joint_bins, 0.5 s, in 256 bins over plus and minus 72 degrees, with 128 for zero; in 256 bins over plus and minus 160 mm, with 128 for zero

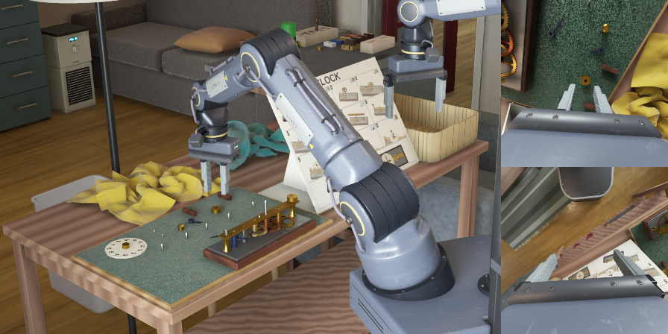R joints -34 26 -5 87 -16 77 35, 444 -42 1048, 0 0 -100, 0 100 0, 110. L joints 9 44 -11 68 -14 64 -55, 574 386 874, -1 0 -100, 69 72 0, 35. Torso joints 471. Base. Camera -1151 777 1632, 89 -25 -37, -28 -96 -4

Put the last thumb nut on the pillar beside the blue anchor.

128 128 128 128 128 128 128 255 129 130 128 127 128 127 129 80 128 128 128 128
